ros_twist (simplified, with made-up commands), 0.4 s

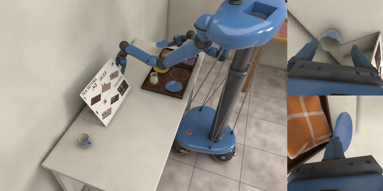R 572 -134 91, 72 31 -62, 56 25 79, 4. L 662 413 100, 15 19 -97, -92 37 -8, 94. Base. Camera -483 1374 1306, 47 -51 -72, -75 -66 -2

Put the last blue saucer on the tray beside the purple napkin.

right_twist: {linear: {x: -0.209, y: 0.103, z: 0.000}, angular: {x: 0.00, y: -0.01, z: 0.53}}
right_gripper: {position: 0.000}
left_twist: {linear: {x: 0.060, y: 0.044, z: -0.004}, angular: {x: 0.09, y: 0.14, z: 0.12}}
left_gripper: {position: 0.094}
cmd_vel: {linear: {x: 0.000, y: 0.000}, angular: {z: 0.000}}
